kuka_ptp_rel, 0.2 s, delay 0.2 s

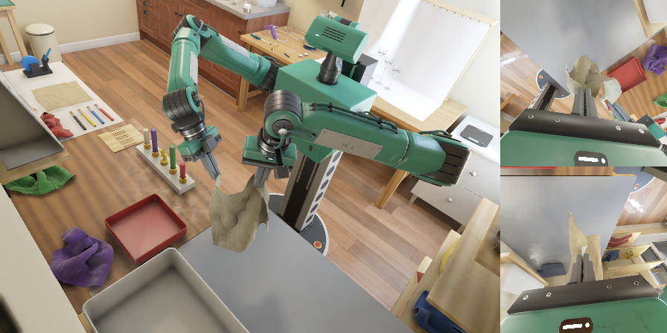R joints 121 15 -115 76 -28 67 -56, 619 53 1130, -17 51 -84, -98 -20 7, 2. L joints 128 35 -107 83 125 -97 89, 602 194 1208, -4 -11 -99, 67 -74 5, 2. Torso joints 583. Base. Camera 1036 499 1727, -58 -46 -67, -71 69 14

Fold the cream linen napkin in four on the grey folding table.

R: PTP_REL {A1 2.57, A2 -1.40, A3 -1.47, A4 0.82, A5 -1.08, A6 0.50, A7 3.56}
R: GRIP(0.0)
L: PTP_REL {A1 1.11, A2 1.54, A3 -2.09, A4 1.47, A5 0.28, A6 1.44, A7 6.04}
L: GRIP(0.0)
